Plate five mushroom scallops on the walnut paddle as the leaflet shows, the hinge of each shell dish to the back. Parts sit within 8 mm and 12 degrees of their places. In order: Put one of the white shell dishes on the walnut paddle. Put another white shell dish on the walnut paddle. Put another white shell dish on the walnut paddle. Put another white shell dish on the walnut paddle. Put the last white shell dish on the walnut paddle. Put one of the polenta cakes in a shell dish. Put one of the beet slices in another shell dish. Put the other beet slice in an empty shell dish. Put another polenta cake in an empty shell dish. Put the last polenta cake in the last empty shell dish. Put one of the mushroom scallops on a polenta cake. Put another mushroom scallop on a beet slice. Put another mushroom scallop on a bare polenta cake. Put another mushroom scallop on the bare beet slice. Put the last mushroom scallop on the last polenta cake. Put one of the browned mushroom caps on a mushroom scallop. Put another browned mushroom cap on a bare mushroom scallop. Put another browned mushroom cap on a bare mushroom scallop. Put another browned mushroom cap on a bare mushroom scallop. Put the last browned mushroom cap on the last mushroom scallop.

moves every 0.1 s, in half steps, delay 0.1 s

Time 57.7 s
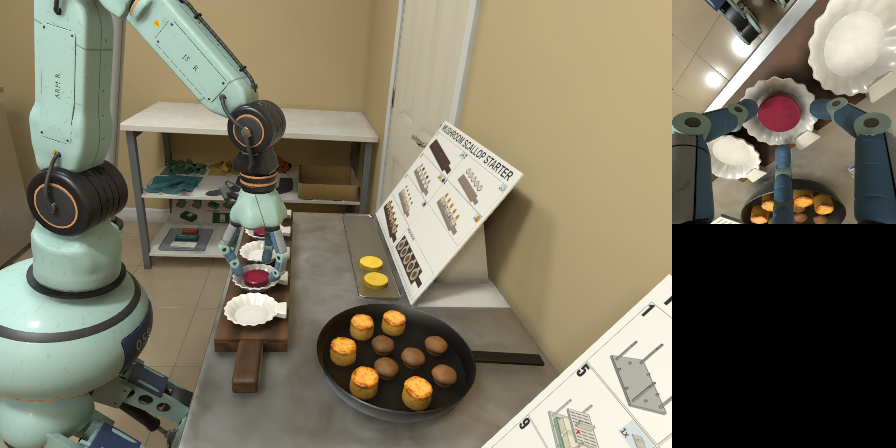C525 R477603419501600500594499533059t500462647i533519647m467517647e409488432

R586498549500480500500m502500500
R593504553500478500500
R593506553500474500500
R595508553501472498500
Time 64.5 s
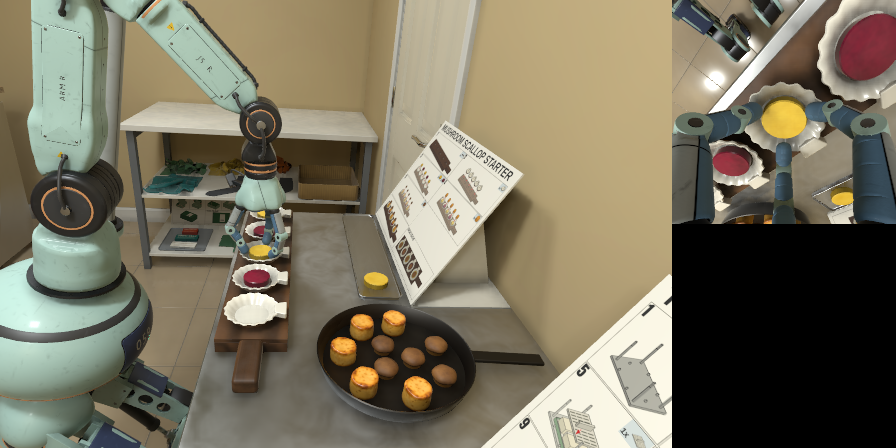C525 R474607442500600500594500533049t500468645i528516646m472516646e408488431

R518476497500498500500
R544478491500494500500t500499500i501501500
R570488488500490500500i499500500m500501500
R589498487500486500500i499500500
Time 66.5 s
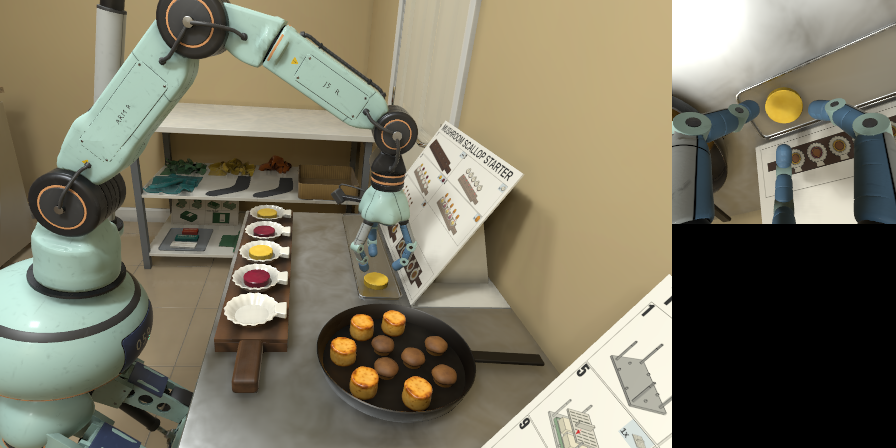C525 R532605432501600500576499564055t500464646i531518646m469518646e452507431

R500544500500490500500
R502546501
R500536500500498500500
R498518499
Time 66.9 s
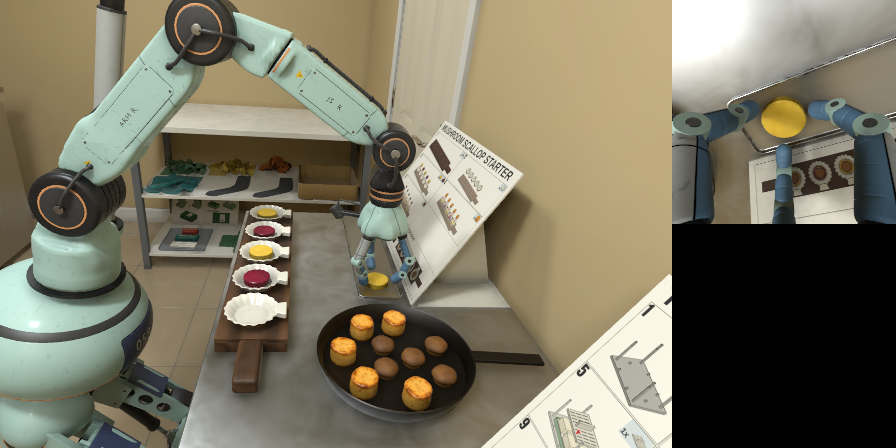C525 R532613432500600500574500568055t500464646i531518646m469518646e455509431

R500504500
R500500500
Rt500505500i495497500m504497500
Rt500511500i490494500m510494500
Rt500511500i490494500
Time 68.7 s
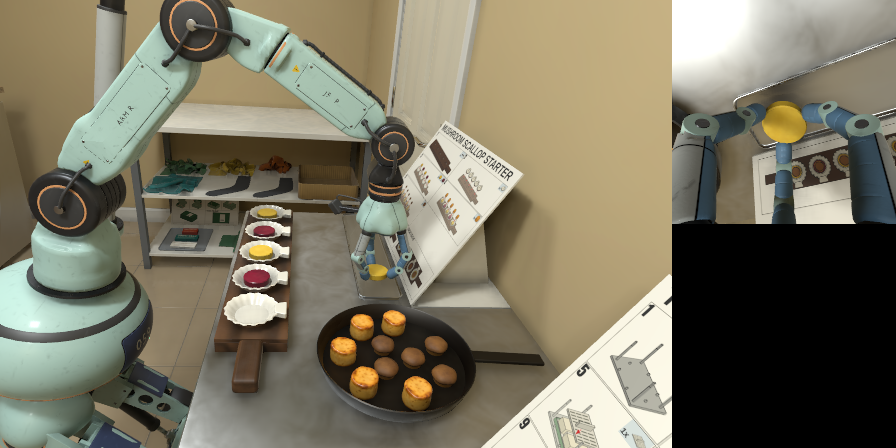C525 R530608430501600500574499568041t500471646i524514646m475514647e453508431

R432462444500516500500
R421478433499520502500
R418490430499522502500
R416494429499524502500
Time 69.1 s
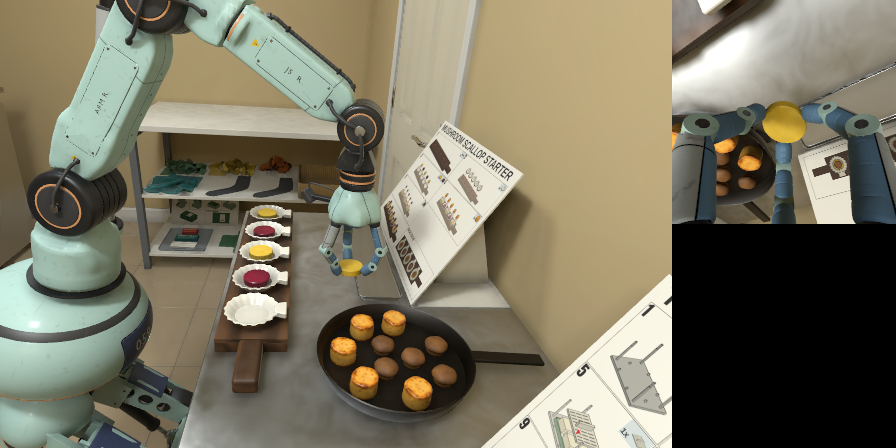C525 R515601418501600500582499557041t500472646i524514646m475514647e440499428

R415496431499524502500
R415496431499524502500
R419496432500522500500
R422498435498518501500
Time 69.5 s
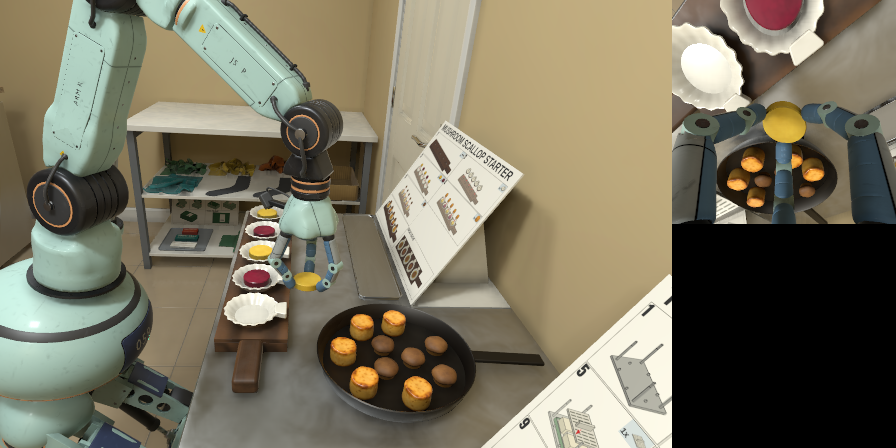C525 R496600402501600501591499541041t500472646i524514646m475514647e427493427

R439498450498514501500
R460498466499508502500
R480500482499504502500i495497499m506495498
hold
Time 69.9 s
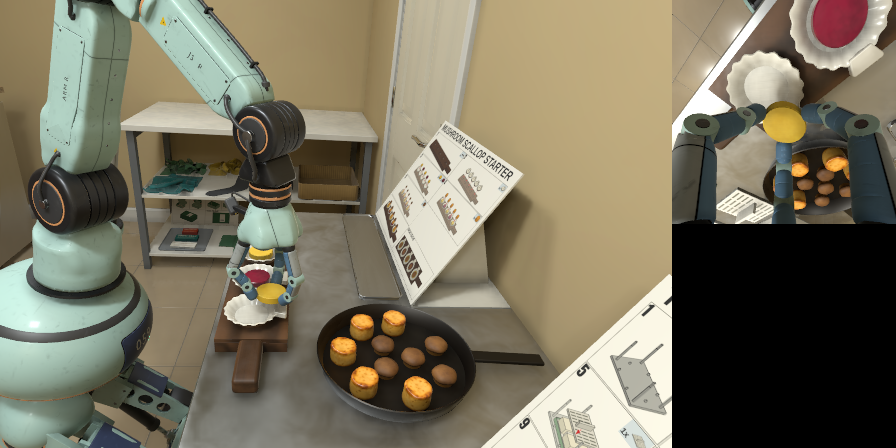C525 R484600393501600500594499533041t500472646i524514646m475514647e420491428

R500500500
hold
R498500499
R485504502
R470510502
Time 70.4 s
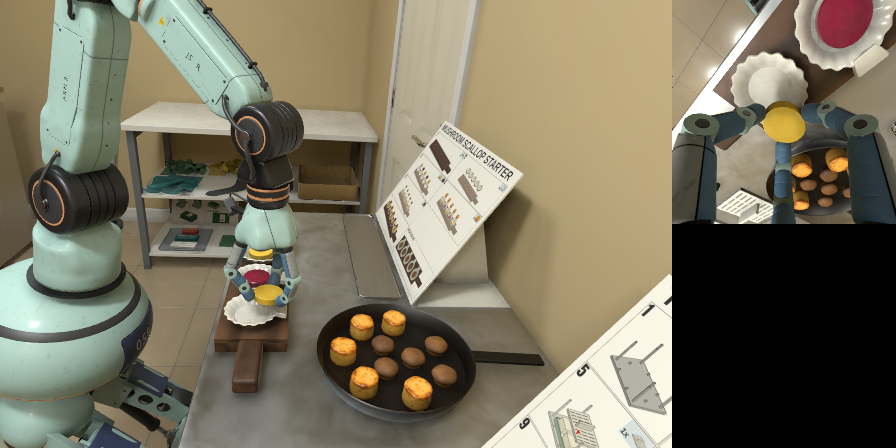C525 R484600392500600500595500533040t500472646i524514646m475514647e419491428

R466520503
R474528503
R487526503
R496520501t500503499i496498499m505497498
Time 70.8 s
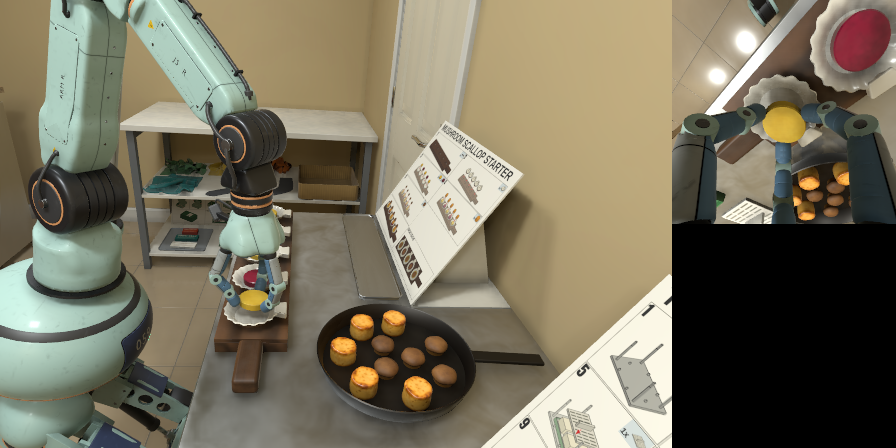C525 R478603393501600500595499533040t500471646i524514646m475514647e417490429

R498512499t500501500i499499500m502499500
Rt500499500i501501500m499501500
Rt500497500i503502500m497502500
Rt500495500i504502500m496502500
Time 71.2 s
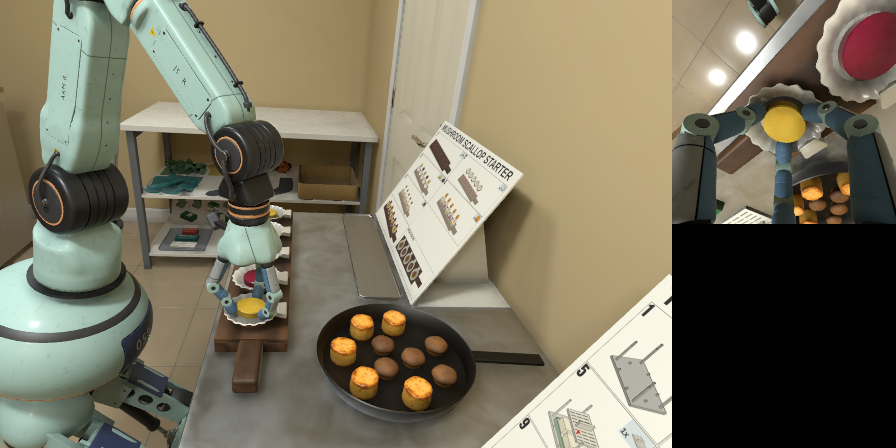C525 R477607393500600500595500533042t500471646i525514647m474514647e419490428

hold
Ri503502500m497501500
Rt500496500i503502500
Ri503502500m497501500
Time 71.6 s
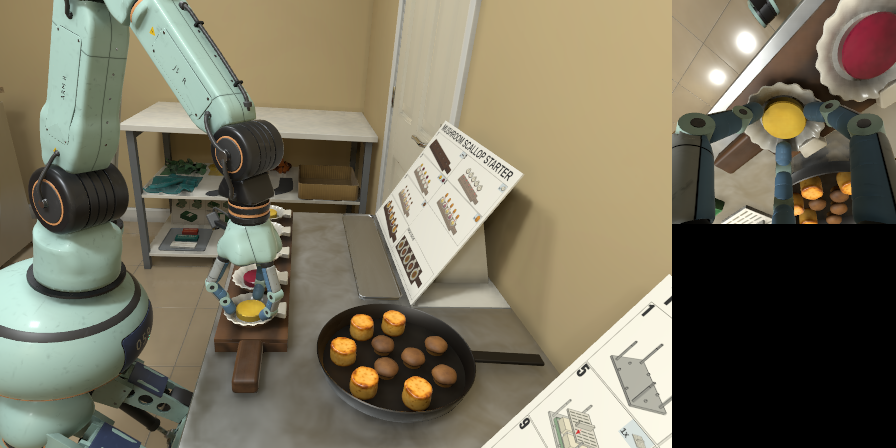C525 R477607393501600500595500533047t500468646i527515646m472515647e418490428

Ri504502500m497502500
Rt500496501
Rt500496501i504502501m497502500
hold
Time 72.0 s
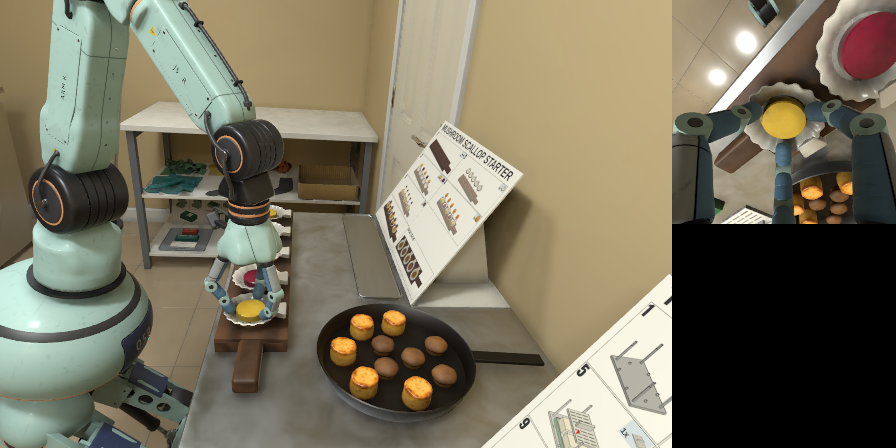C525 R477606393500600500595500533049t500467645i527516646m471516646e418490428

Rt500495502m497502501
Ri504502501m497501501
hold
Rt500494501i506504501m496502501
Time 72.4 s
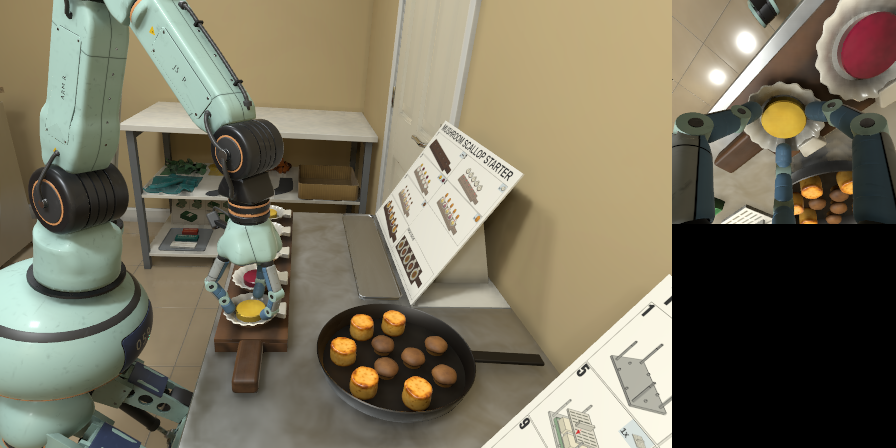C525 R477606393501600500595500533050t500467646i528516646m470516646e418490428

R503494497t500492501i507505502m495503501
R510480492t500495501i504503502m497502501
R531476479t500502500i498499500m502499500
R557482460500502500500t500510498i490494497m509495498
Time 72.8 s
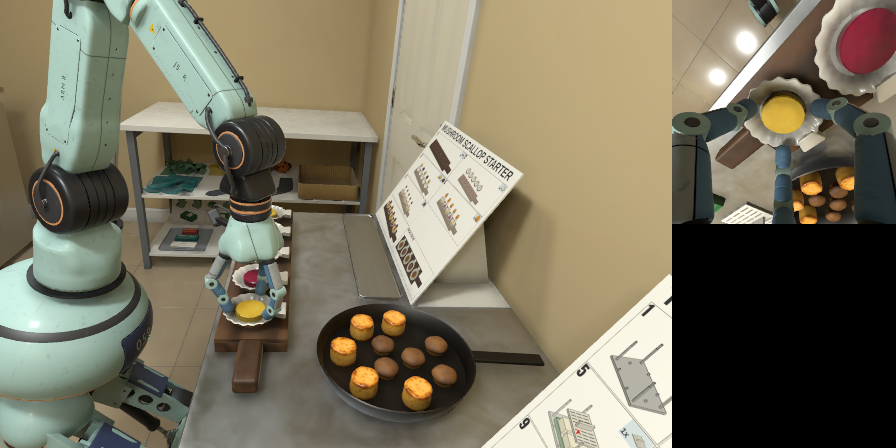C525 R478604392500600500595500533061t500461647i533519647m467518647e418490428

R579494445i490494497m510495498
R590502438500504500500t500501500i498499500m502500500
R592504436t500503500i496498500m504498500
R590506436499504498500t500498501i502501501m499501501
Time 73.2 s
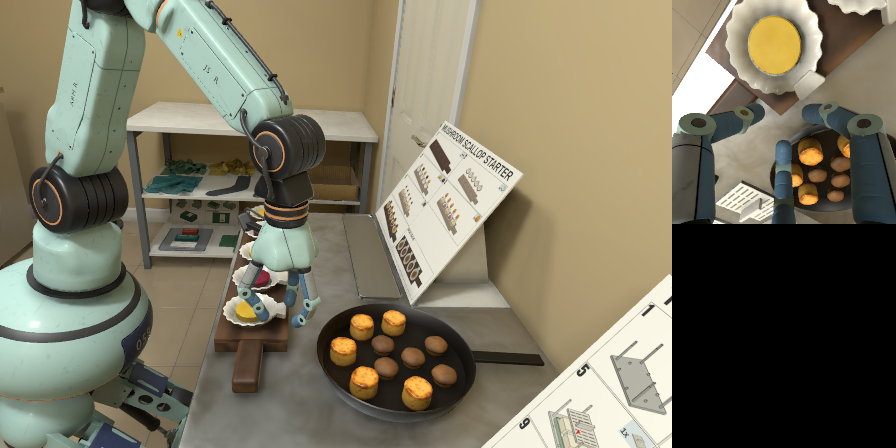C525 R494602381500600500595500531042t500470645i525514645m475514645e431495421

R590506436t500503499i497498499m504498499
R587506439498502499500t500499501i502501501m498501501
R574504450500502500500
R554504461501502498500t500499501
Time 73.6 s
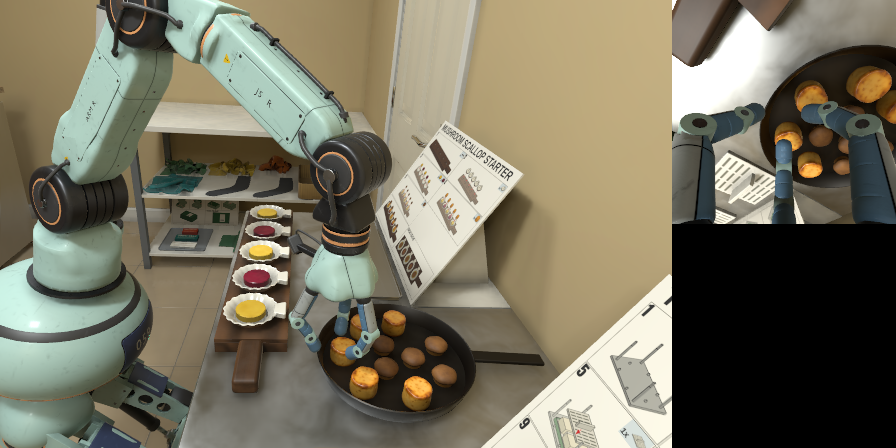C525 R513603367500600500596500529041t500470646i524514646m476514646e446506410

R531502477499502498500
R510500492
R502500499
hold
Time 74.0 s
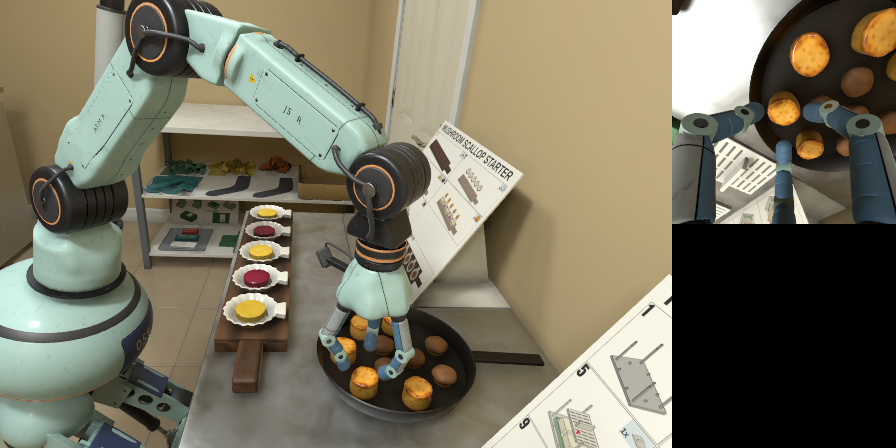C525 R521603362500600500596500528044t500469647i526515647m474515647e452512406

hold
R500512500500504500500
R500534500500508500500
R500542500500508500500
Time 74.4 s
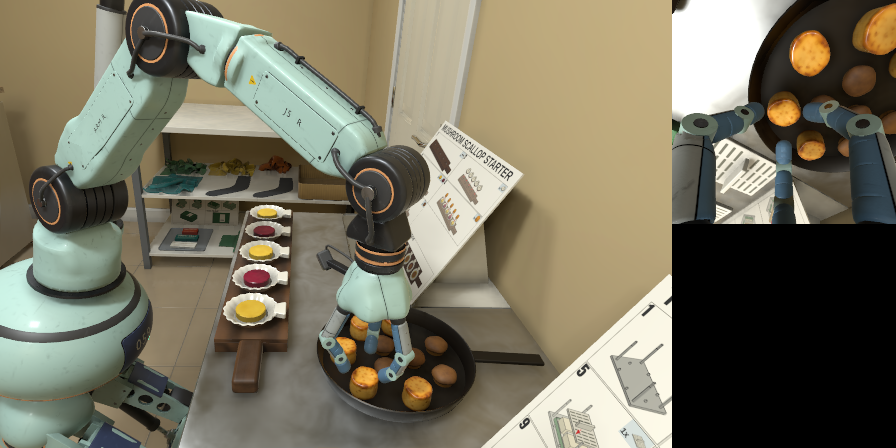C525 R521605362500600500597500525044t500469647i526515647m474515647e452512405

R500536500
R500524500
hold
hold
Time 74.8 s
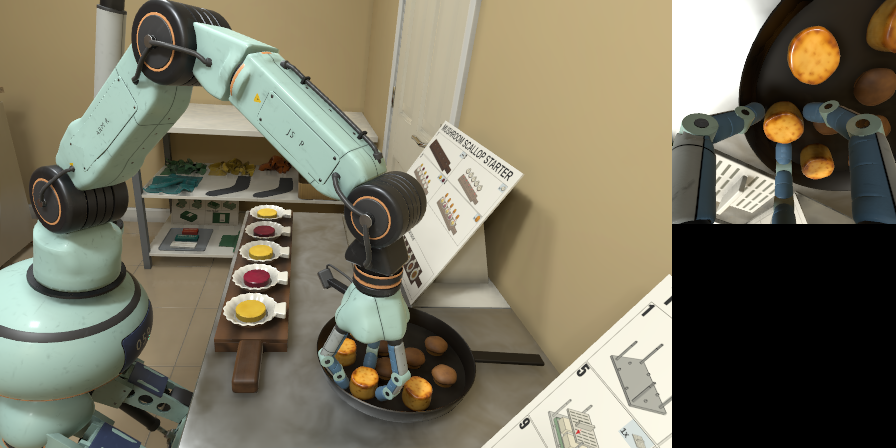C525 R521612362500600500597500523044t500470647i526515647m474515647e455514404

Rt500507500i494496500m507496500
Rt500502499i498499499m503499499
Rt500505499i493496498m507496498
Rt500505498i494496497m507496497
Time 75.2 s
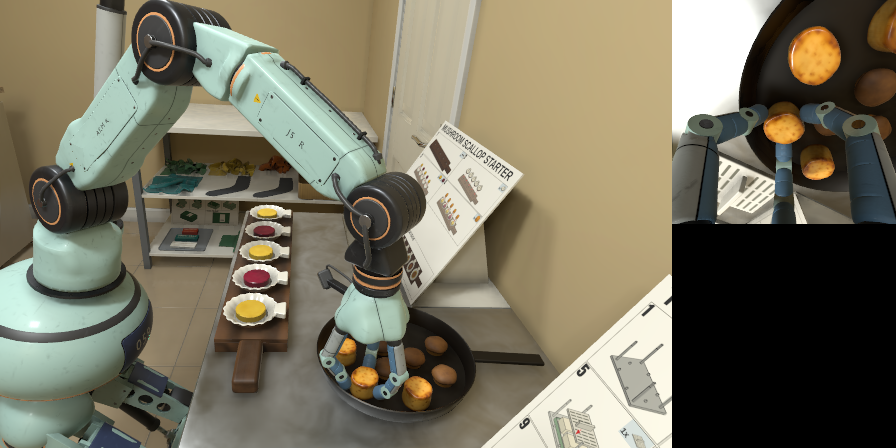C525 R521612362500600500597500523037t500474646i523513646m477513647e455514404

Rt500504499i495497498m505497498
Ri496498499
hold
Ri495498499
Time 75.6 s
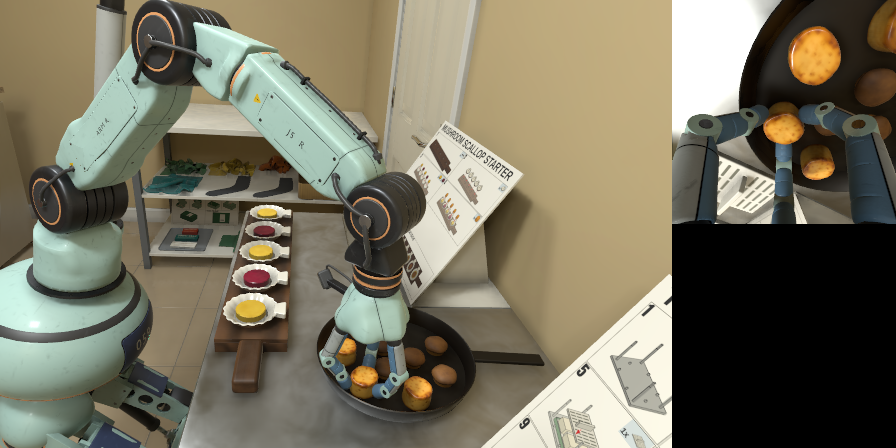C525 R521612362500600500597500523034t500475646i522512646m478512646e455514404

hold
R500494500
R500474500500498500500
R495452503500494500500
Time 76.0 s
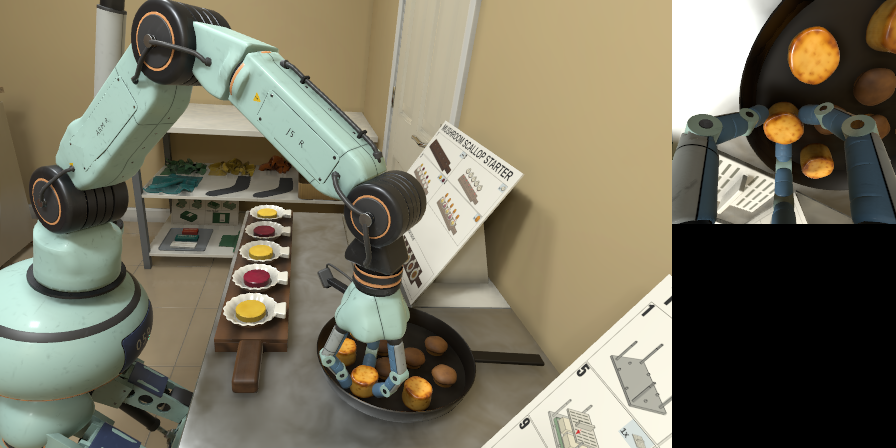C525 R521611362500600500597500523034t500475646i522512646m478512646e454514404

R479440515500484500500
R459442530500474500500
R435458548500468500500
R419474561500468500500t500504499i495497498m505498498
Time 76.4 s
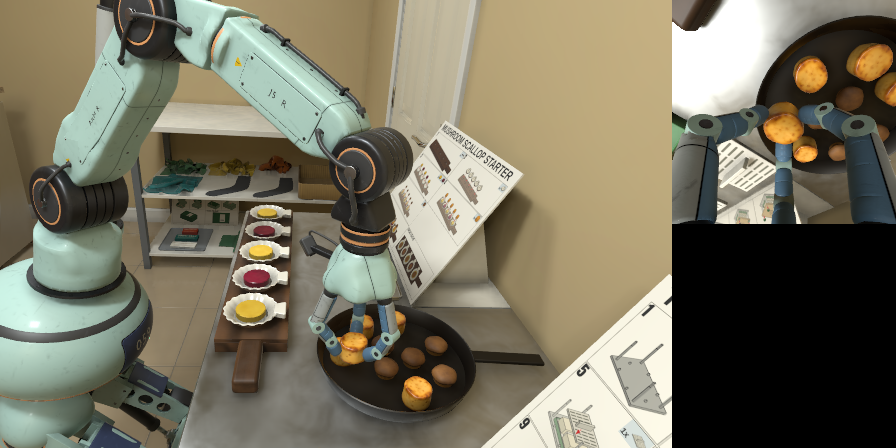C525 R515599366501600500593499537034t500475646i522512646m478512646e448507409

R411486567500468500500m506497498
R411494567501468502500i494496498
R414498563501468502500t500504499
R422498557501468502500
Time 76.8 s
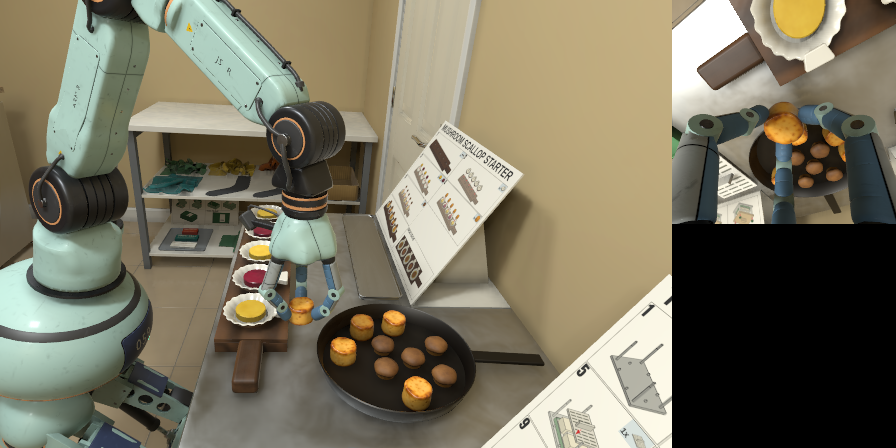C525 R496597381501600500581499559034t500475646i522512646m479512646e431495420

R437498547501468502500i494497498
R460498533499472502500
R481500516500484500500
hold
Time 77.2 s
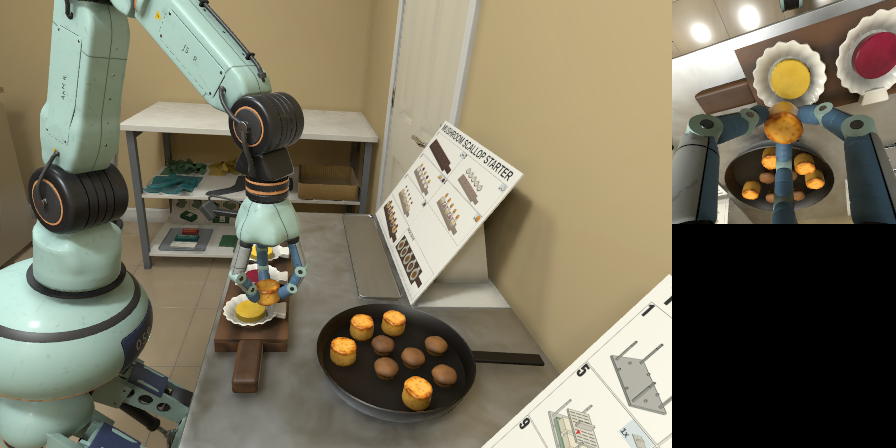C525 R484596390501600499566500575033t500475646i522512646m479512646e419490428

R501500498501500502500
hold
hold
R486504506
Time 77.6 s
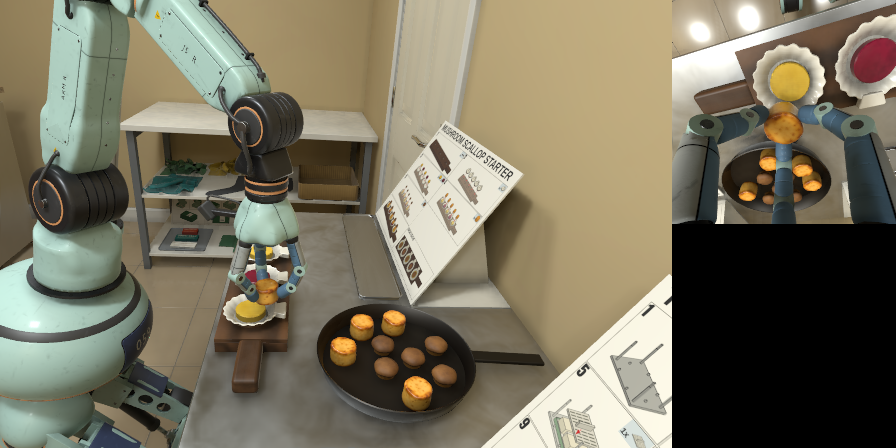C525 R484596390500600500566500575033t500475646i522512646m479512646e419490428

R470508512
R467516514
R474526512
R486526506
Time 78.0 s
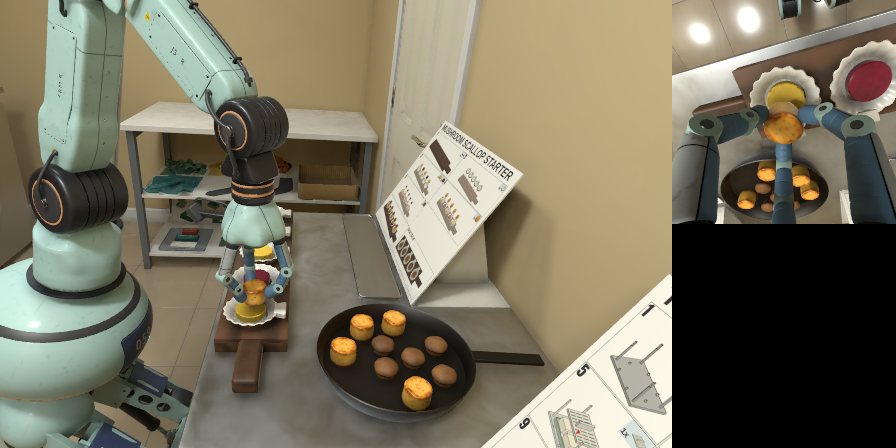C525 R478599392500600500566500575033t500475646i521512646m479512646e416490429

R496520501t500503499i495498498m504498499
R500510500t500501500i498499500m501499500
Rt500499500i501500500m499501500
Rt500497500i503501500m497502500
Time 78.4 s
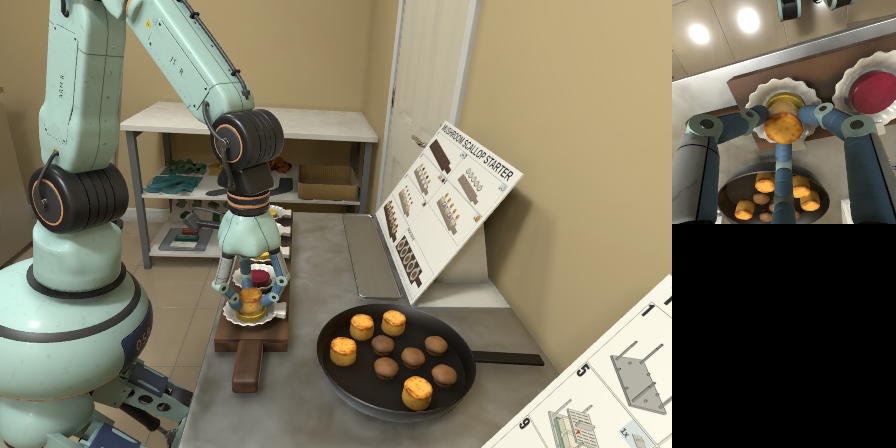C525 R477603393500600500566500575034t500475646i522513646m478512646e416490429

R500500500t500496500i503502500
hold
Ri502502500m498501500
Rt500499500i502501500
hold
Rm499501500
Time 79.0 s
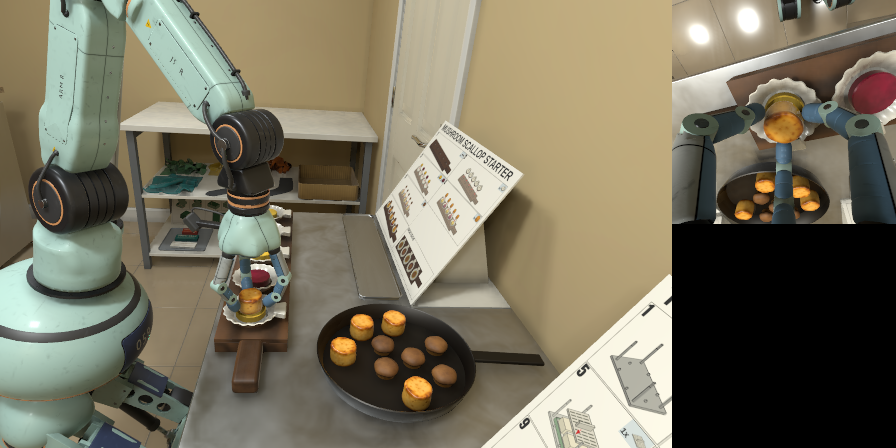C525 R477603393500600500566500575043t500470646i526515646m474515646e416490429

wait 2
R500480500t500498500i502501500m498501500
R504464499
R519464493i501501500
R538478483500498500500
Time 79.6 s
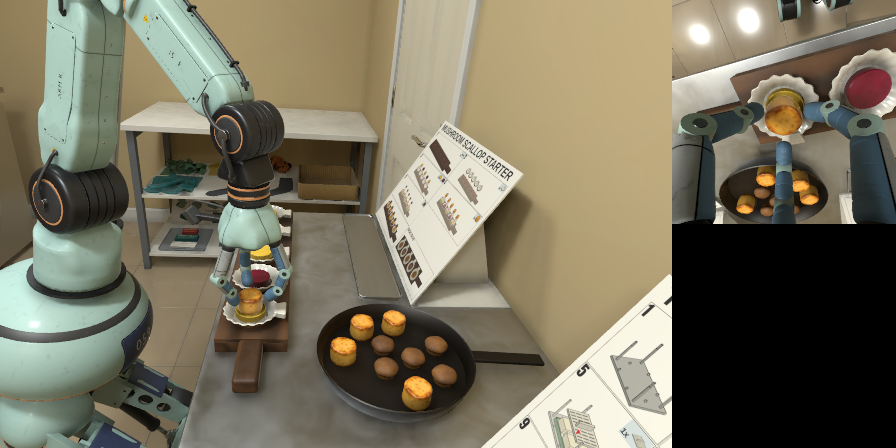C525 R477599393500600500566500575047t500469646i527516647m473516646e415489430

R561494473500496500500
R582508467
R589520462500496500500
R589526462
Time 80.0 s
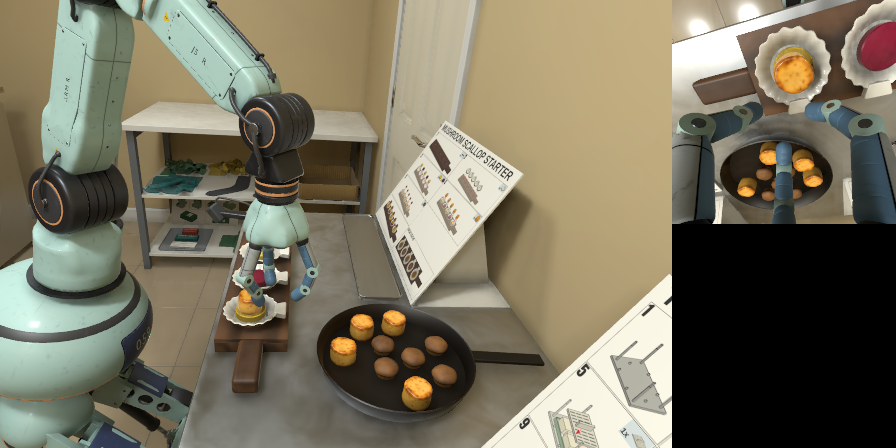C525 R490597387500600500564500577048t500468646i528516647m472516646e424492425

R587526464499496498500
R579524468
R561518475501498498500
R542512483501498498500
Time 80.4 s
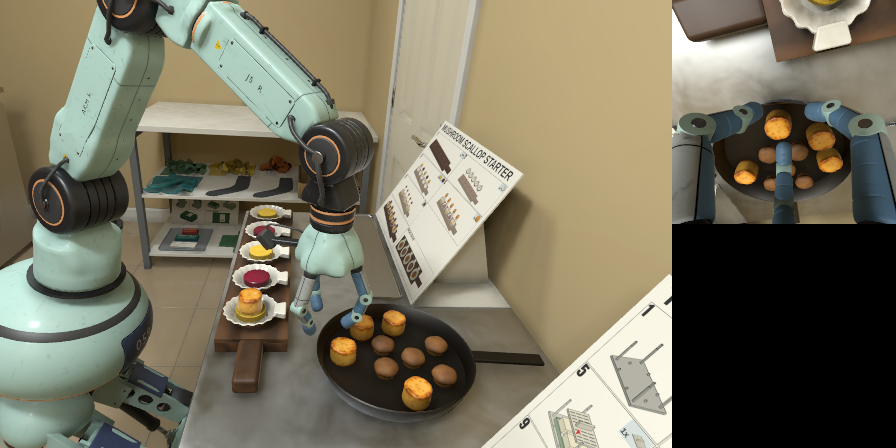C525 R507601380500600500562500578048t500468646i528516647m472516646e441501416

R521506491
hold
R500500500
hold
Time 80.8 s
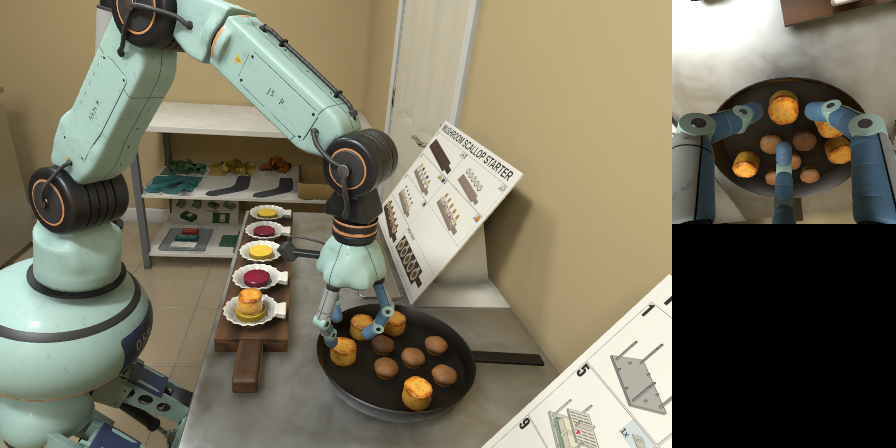C525 R514603377500600500562500579048t500468646i528516647m472516646e445504414

R500504500
R500522500
R500538500
R500540500
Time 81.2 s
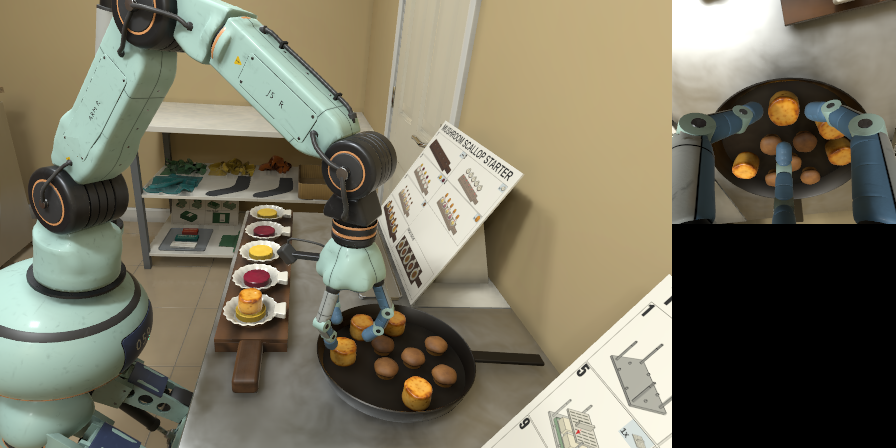C525 R514605377501600500562500579048t500468646i528516647m472516646e446504414

R500532500
R500518500
hold
hold
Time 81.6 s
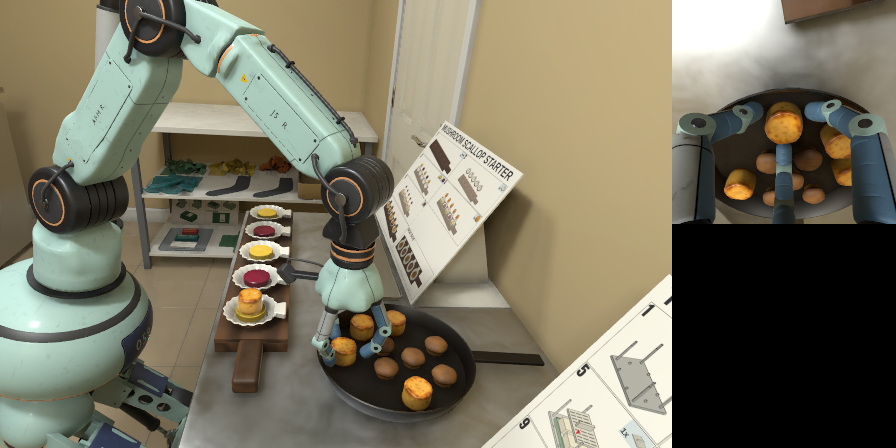C525 R515612377500600500562500579048t500468646i528516647m472516646e448506413

Rt500506500i495497500m505497500
Rt500512500i490494500m510494500
Ri490494500m510494500
Rt500502500i498499500m502499500
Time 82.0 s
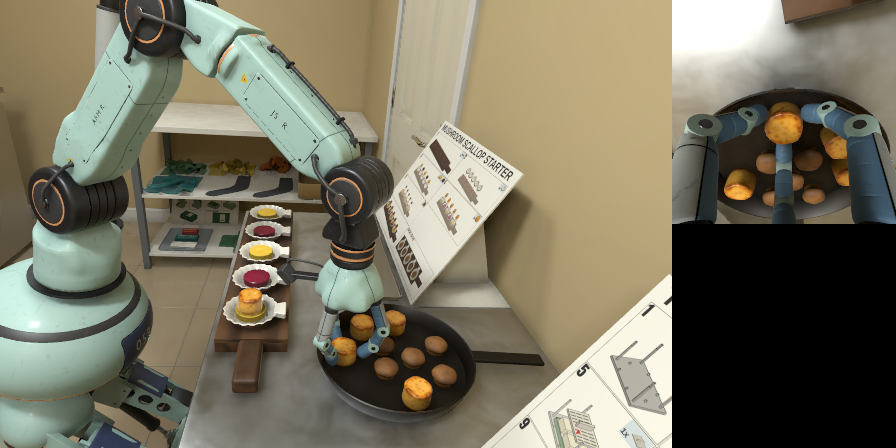C525 R515612377501600500562500579035t500475647i523513647m477513647e448506413

Rt500502498i495497497m504498497
Rt500504497i493496496m506496496
Rt500507498i492495497m508495497
hold
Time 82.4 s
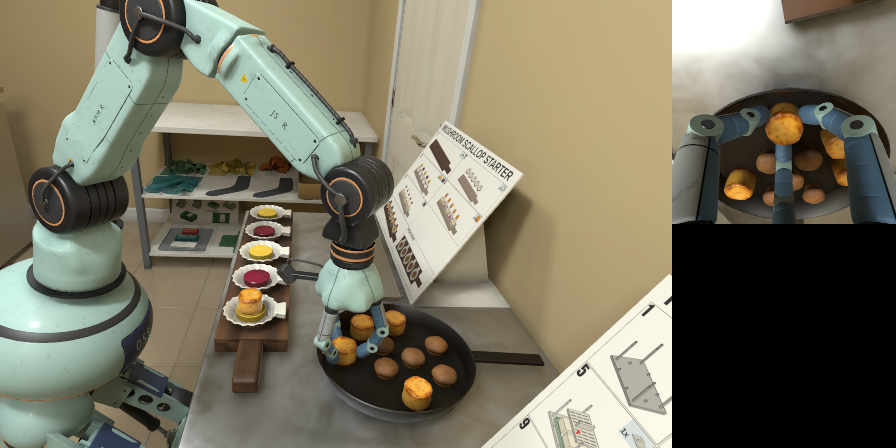C525 R515612377501600500562499579034t500475646i521512646m478512646e448506413

hold
Rt500506498
hold
R500496500
R500480500
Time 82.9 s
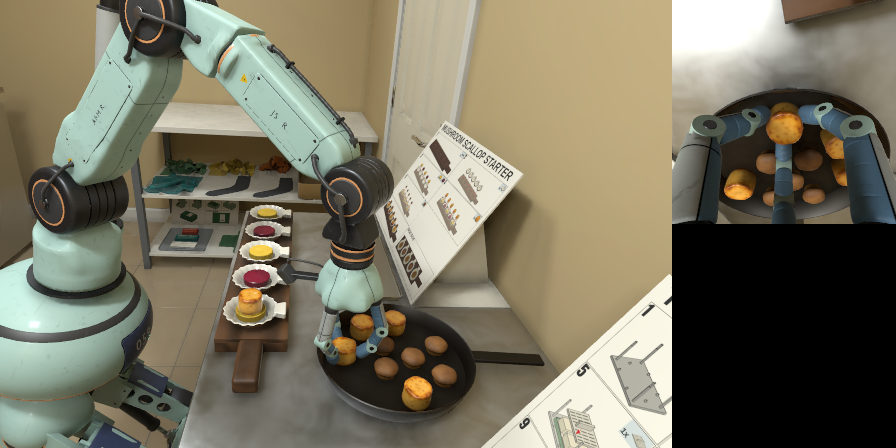C525 R515612377501600500562500579033t500476647i521512647m478512646e448506413

R498462501
R489448511
R479442525
R461452545
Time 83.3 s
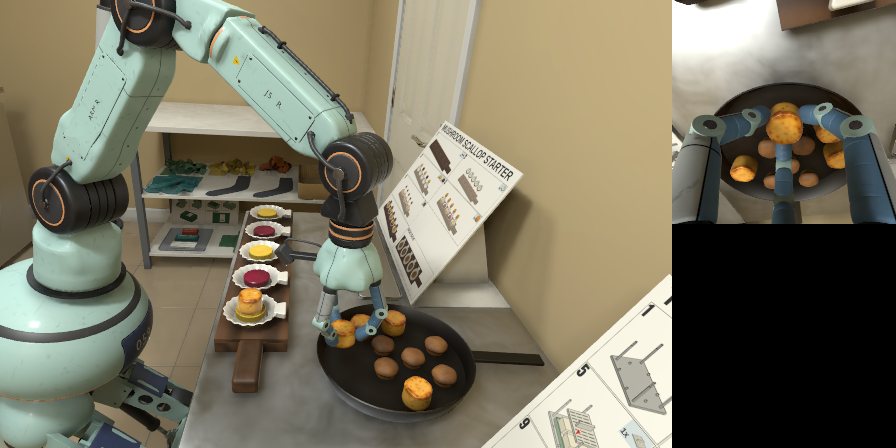C525 R514605378501600500562499579033t500476647i521512647m478512646e445503414

R446468560
R438482568
R437492572
R436496574
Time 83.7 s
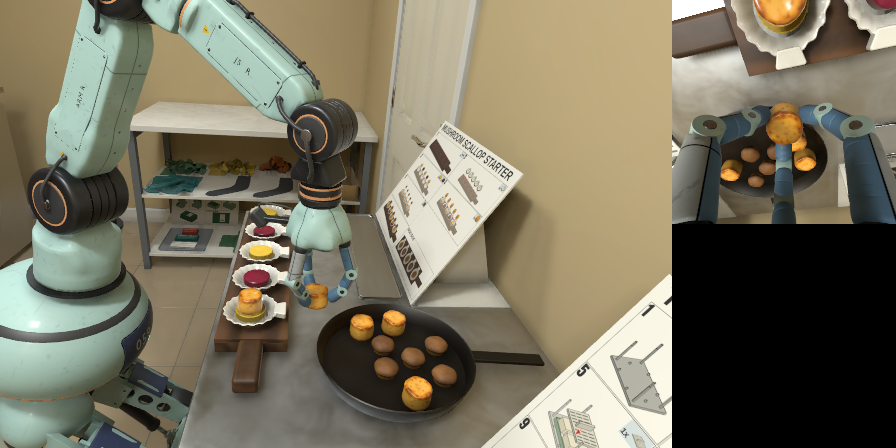C525 R501597392501600500562500579033t500476647i521512647m478512646e432495423

R437496572
R438496568
R443498563
R458500548
